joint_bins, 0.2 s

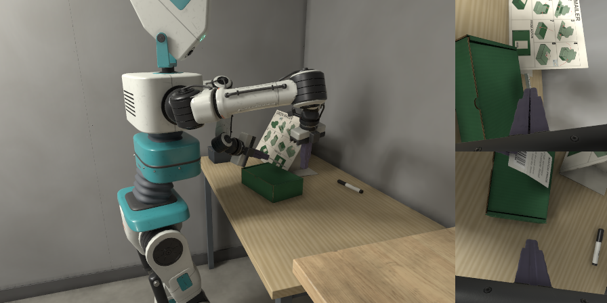R joints 104 41 -114 93 103 -61 -44, 534 -168 942, 13 21 -97, 99 1 14, 0. L joints 94 -10 -126 110 -143 106 48, 469 4 939, 89 19 -41, 42 0 91, 0. Torso joints 391. Base. Camera -235 -1009 1342, 44 85 -29, 89 -46 -2

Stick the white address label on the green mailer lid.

128 128 128 128 128 128 128 0 123 126 123 124 125 127 131 0 128 128 128 128
